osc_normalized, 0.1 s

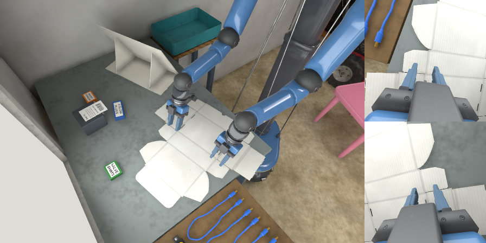R 655 -133 899, 37 14 -92, 8 -99 -11, 41. L 632 121 899, 39 -7 -92, 8 -99 11, 40. Base. Camera 1009 317 1720, -39 -44 -81, -74 67 0

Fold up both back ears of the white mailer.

[0.030, -0.070, 0.001, -0.022, -0.007, 0.000, 0.11, 0.020, 0.077, 0.007, 0.000, 0.000, 0.000, 0.14, 0.000, 0.000, 0.000]
